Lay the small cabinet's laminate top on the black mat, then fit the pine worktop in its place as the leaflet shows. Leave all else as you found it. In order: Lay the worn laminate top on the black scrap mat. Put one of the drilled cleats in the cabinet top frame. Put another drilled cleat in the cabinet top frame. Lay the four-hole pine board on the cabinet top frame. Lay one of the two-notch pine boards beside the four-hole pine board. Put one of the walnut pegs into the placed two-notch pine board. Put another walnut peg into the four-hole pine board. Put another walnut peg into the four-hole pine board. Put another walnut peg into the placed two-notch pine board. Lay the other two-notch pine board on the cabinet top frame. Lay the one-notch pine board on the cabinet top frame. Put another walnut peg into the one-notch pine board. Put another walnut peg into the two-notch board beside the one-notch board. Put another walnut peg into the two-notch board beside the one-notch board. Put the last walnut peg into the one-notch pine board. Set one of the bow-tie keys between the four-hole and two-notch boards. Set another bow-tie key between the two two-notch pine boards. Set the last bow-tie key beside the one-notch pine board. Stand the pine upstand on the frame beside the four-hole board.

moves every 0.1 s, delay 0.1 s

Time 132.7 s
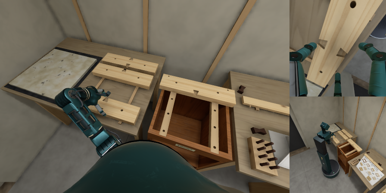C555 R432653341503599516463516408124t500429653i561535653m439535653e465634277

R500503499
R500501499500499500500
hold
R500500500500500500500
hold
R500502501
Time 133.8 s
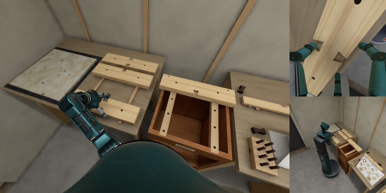C555 R432661341505599515469516406124t500429653i561535653m439535653e466636275

R500510500
R500505500
hold
hold
Rt500507500i496497500m505497500
Rt500513500i491495500m509495500
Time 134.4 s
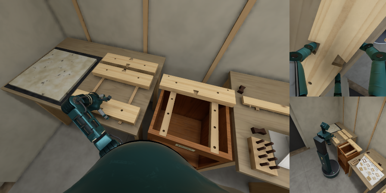C555 R432665341505599515469516406124t500429653i561535653m439535653e468637274

Rt500512500i490494500m510494500
Rt500502500i490494500m510494500
Rt500494500i490494500m510494500
Ri490494500m511494500
Ri490494500m510494500
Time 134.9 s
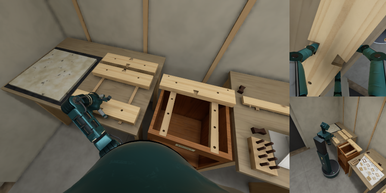C555 R432665341505599515469516406104t500433653i550529652m451528652e468637274

Ri490494500m510494500
Ri490494500m499500500
Ri490494500
Rt500513500i495497499m506497499
Rt500524500i482489496m521488496
Rt500534498i469482490m533481490
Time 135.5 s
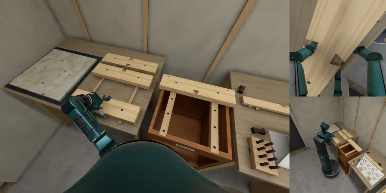C555 R432665341505599515469516406096t500431652i542524653m456525652e468637274

Rt500537496i465480487m535480487
Rm533481488
Rt500539497
Ri473485489m527484489
hold
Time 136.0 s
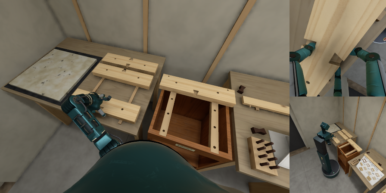C555 R432665341504599514469514406084t500429651i534520651m465520651e468637274

hold
R501493501
R501485501
R500473502
R499463500
R497457498502496500500
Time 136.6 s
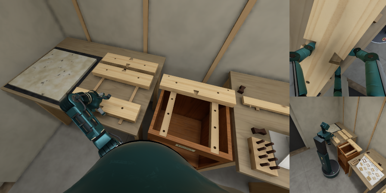C555 R432660340505599513469514406081t500428651i532519651m468519651e467635275

R494461495501492500500
R486469491501488499500
R478476488500484499500
R472481484500482499500
R468484481500482500500
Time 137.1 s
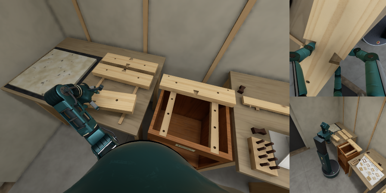C555 R426643337503599513486514402080t500428651i532518651m468518651e460631278

R466487479500482500500
R466488480501483500500
R465489479501483500500
R464489478500482501500
R464490478500482501500
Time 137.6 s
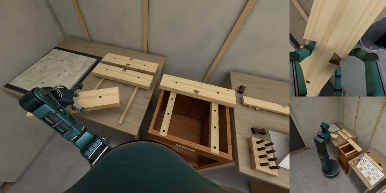C555 R408638327500599512520512403080t500428651i532518651m468518651e452627275

R464490478500483501500
R464490477500483501500
R464489478500482501500
R464489477500482501500
R465489478501483501500
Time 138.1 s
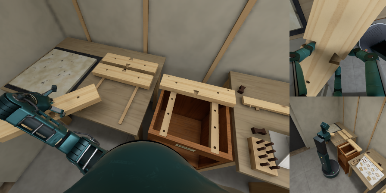C555 R387634315496600509551509415080t500428651i532518651m468518651e443621272

R468490479501484502500
R472491482500486502500
R480492487500490502500
R488493492501494502500
R495495495501497502500
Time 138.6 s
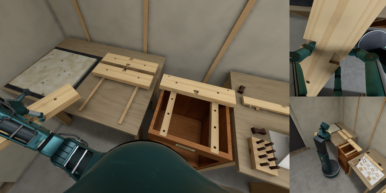C555 R371631305494600506573509432080t500428651i532518651m468518651e436614269

R498495497501498502500
hold
hold
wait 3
R502495499
hold
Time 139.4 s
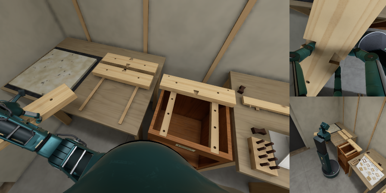C555 R369630303493600506575509435080t500428651i532518651m468518651e436614269

hold
hold
B498500498
B492500493
R501496499502500502500 B483500485
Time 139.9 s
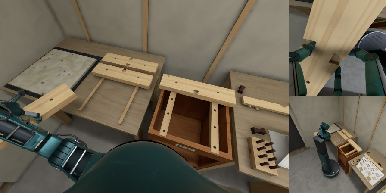C555 R369630303493600506575509435080t500428651i532518651m468518651e436614268

B473501477
R502495497 B465501470
B457501464
B450502458
R501496499 B444502452
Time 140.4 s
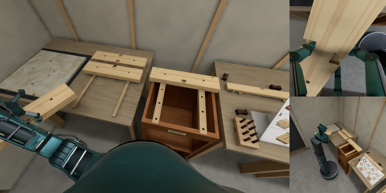C555 R369630303492599507575510435080t500428651i532518651m468518651e435614270

B439503449
B436503445
R502496498501501501500 B433504444
R501496499 B431504443
B431504443
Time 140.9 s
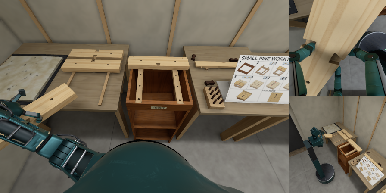C555 R369630304492599507575510434080t500428651i532518651m468518651e434614271

B432504444
B435504446
B438503449
B443503453
B449502457
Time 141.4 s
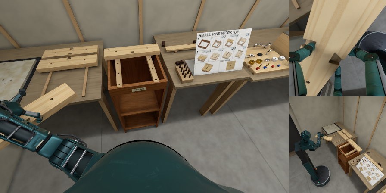C555 R369630304492599507575510434080t500428651i532518651m468518651e435614271

B456502463
R500497500 B463502469
B471501476
B479501485
R500497500500499501500 B489501492
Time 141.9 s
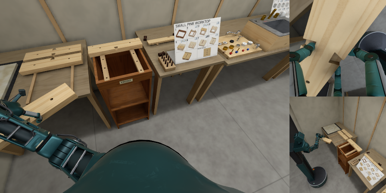C555 R369630304492599507575510434080t500428651i532518651m468518651e435614270

R500498500 B499501495
B508501493
B518500485
B527500476
R502496504 B536499470
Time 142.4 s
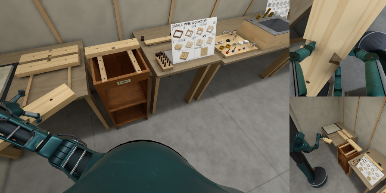C555 R369630303493600507575510435080t500428651i532518651m468518651e436614267

B544499464
B552498460
B558498456
R502497502 B562497453
B565497450
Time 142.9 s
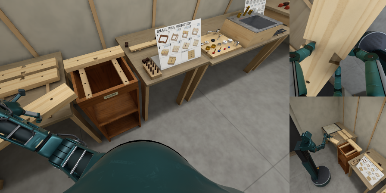C555 R369630304493600506575510435080t500428651i532518651m468518651e436614265

B568496450
B569496450
B568496452
B565496454
B562497457
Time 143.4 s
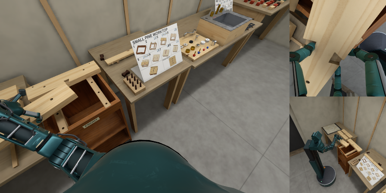C555 R369630304493600506575510435080t500428651i532518651m468518651e436614264

B557497462
B551498466
B544498471
B536498476
R501495497 B527499482
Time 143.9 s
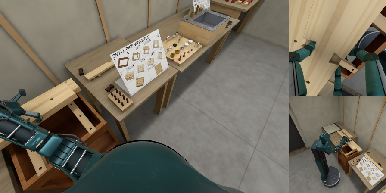C555 R369630303493600506575509435080t500428651i532518651m468518651e436614265

R501495496 B518499490
hold
hold
hold
R501496498
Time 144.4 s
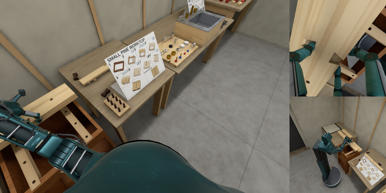C555 R369630303493600506575510435080t500428651i532518651m468518651e436614269

hold
hold
hold
hold
hold
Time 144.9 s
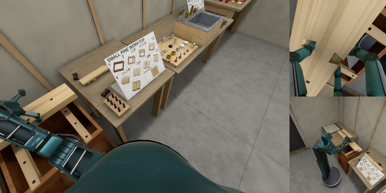C555 R369630303493600506575510435080t500428651i532518651m468518651e436614268

R504505498
R507516498501501501500
R508524497500501500500
R506525497500501500500
R504524498
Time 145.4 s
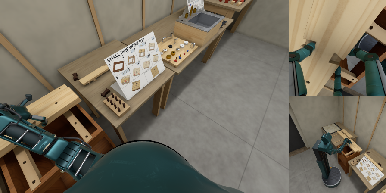C555 R371639302493600506575509434080t500428651i532518651m468518651e439618267

R502521499
R501515499
R501508499
R501503499
R501500500
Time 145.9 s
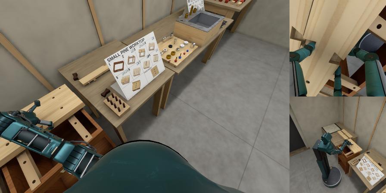C555 R371649302494600506574508434080t500428651i532518651m468518651e443623266

R501498500
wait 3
R501496499
hold
hold
R498500500
R496503502501500502500
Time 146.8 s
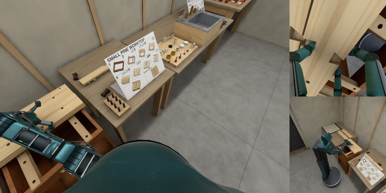C555 R371650302494600506574508434080t500428651i532518651m468518651e443624266

R496503503
R497502503
R499500501
R501499499
R501497499502500502500
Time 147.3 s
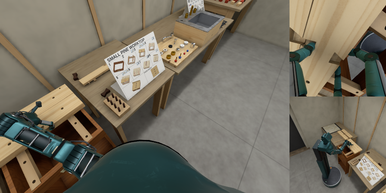C555 R369653303493600506574509434080t500428651i532518651m468518651e443623266

hold
hold
R501496500
R501495500
hold
R501497500501499501500
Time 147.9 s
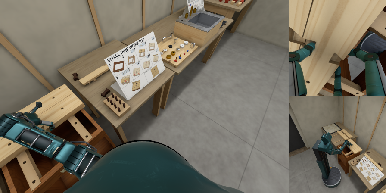C555 R369653303492600506574510434080t500428651i532518651m468518651e444624266

hold
hold
hold
R500499500500500500500t500536500i481489493m519489493
Rt500520504i501501502m499501502
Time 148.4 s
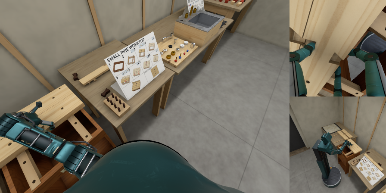C555 R369653304492600506575510434080t500428651i532518651m468518651e444624266

Rt500502503i526515503m474515503
Rt500495502i534520501m465520501
Rt500493500i535520497m465520497
Rt500492499i516509497m484509497
Rt500497499i504502498m496502498
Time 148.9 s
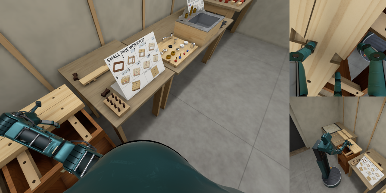C555 R369653304492600506575510434132t500424653i563537654m436537654e443623266

Ri498499500m502499500
Rt500502500
hold
hold
hold
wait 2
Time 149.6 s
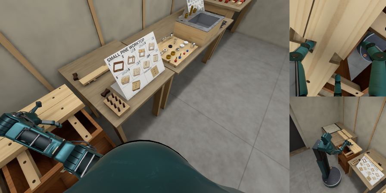C555 R369653304492600506575510434138t500423652i567539652m433539652e443623266

R500501500
hold
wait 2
R500487500
R501474501500501500500
R504466504500505500500
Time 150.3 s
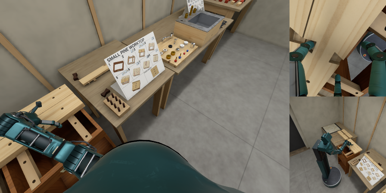C555 R369651304493600506575510434138t500423652i567539652m433539652e443623266

R510466508500510500500
R519476515501514500500
R527489522501517500500t500502500i497498500m502499500
R532498526501519499500t500508500i492496500m507496500
R534500528501519499500t500511500i489494500m510494500
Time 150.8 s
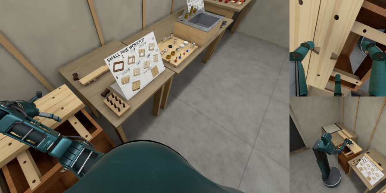C555 R377638310493599509560511421137t500423652i566538652m433538652e441620269

R536502528501519499500t500509500i490494500m510494500
R536503528501518499500t500506500i489494500m510494500
R536503529502518500500t500505500i489494500m510494500
R537503529502519500500t500505500i489494500m510494500
R537503529502519499500t500507500i489494500m510494500
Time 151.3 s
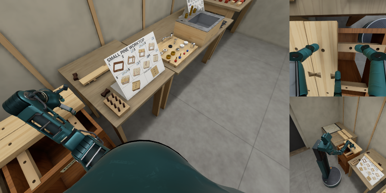C555 R396639326497599512528513405104t500436653i550529652m449530652e448624275

R537503529501519499500t500508500i490494500m510494500
R537503528501518500500t500509500i490494500m510494500
R537503528502518500500t500509500i490494500m510494500
R537503528502519500500t500510500i490494500m510494500
R537504528501519500500t500512500i490494500m511494500
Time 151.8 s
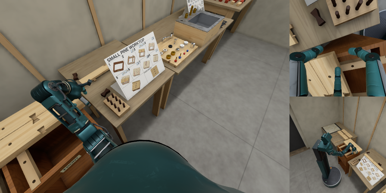C555 R417640342502599515493515401072t500449653i534520652m464521653e455626281

R536505527500518500500t500512500i490494500m511494500
R535505527499518500500t500512500i490494500m511494500
R534506525497518502500t500512500i495497500m505497500
R532507523495518503500t500512500i496498500m505497500
R528507520494516503500t500504499i498499499m502499499
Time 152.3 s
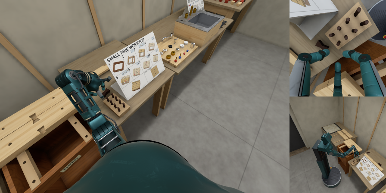C555 R436643356505599512459513410037t500468653i520512653m479512653e462624290

R524506517494514504500t500506498i490494496m512493496
R517504511495510503500t500502500i499500500m501499500
R511503507496506502500t500503501
R505502504498503501500t500503501
R503501502499502501500t500506497i493496496m507496496
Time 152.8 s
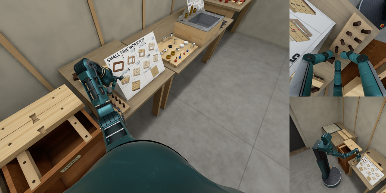C555 R448646364501600501439501420025t500476652i516509652m484509652e466619299

Rt500502500i501501500m499500500
hold
hold
Ri502501501
R500501500
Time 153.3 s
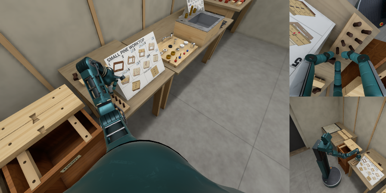C555 R448647365500600500438500422025t500479652i518510652m482510652e467619300

R499508501
R499515501
R499517501
R500517501
R500514501
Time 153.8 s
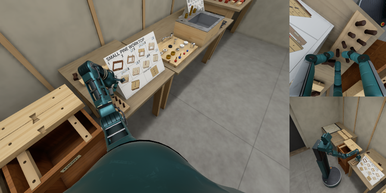C555 R448652365500600500438500422025t500479652i518511652m482510652e467620299

R500510501
R500505500t500499500
hold
hold
Rt500503500i498499500m502499500
Rt500505500i496498500m504498500
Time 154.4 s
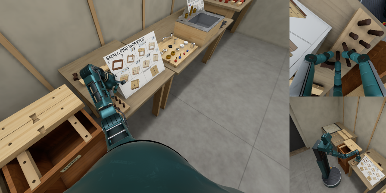C555 R448656365500600500438500422026t500479652i518511652m482510652e468622298

Rt500505500
Rt500505500i496498500m504498500
Rt500505500i496498500m504498500
Rt500505500i496498500m504498500
Rt500505500i496498500m504498500
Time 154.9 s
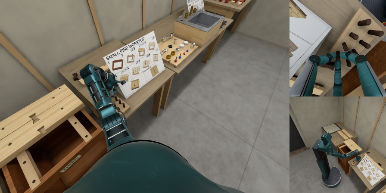C555 R448656365500600500438500422012t500487653i513507652m487507652e468622298

Rt500505500i496497500m504498500
Rt500508495i489493493m511494493
Rt500517489i478487484m522487484
Rt500524483i470483474m530483474
Rt500523485i471483476m529484477
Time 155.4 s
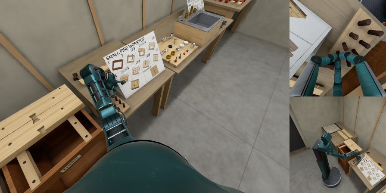C555 R448656365500600500438500422005t500491652i511506652m490506652e468622298

hold
Rt500521486
hold
R500498500
R500490500
R500480501
R500474500
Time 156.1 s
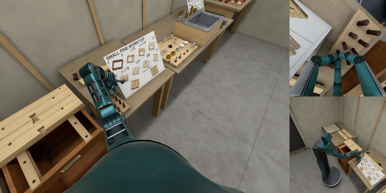C555 R448653365500600500438500421005t500491651i510506652m490506651e468621298

R500472500
R500476500
R500482500
R500489500
R500494500
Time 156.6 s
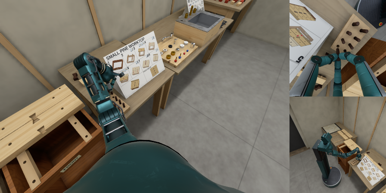C555 R448641365500600500438500422005t500491651i510506652m490506651e466617302

R500497500
hold
hold
R490495496501498499500
R479489491501496499500
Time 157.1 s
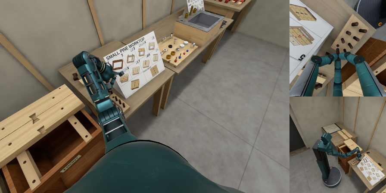C555 R448640365500600500438500421005t500491651i510506652m490506651e466616302

R467485486501494499500
R458485482501492499500
R454486481500491499500
R454488480500490500500
R454489480500490500500
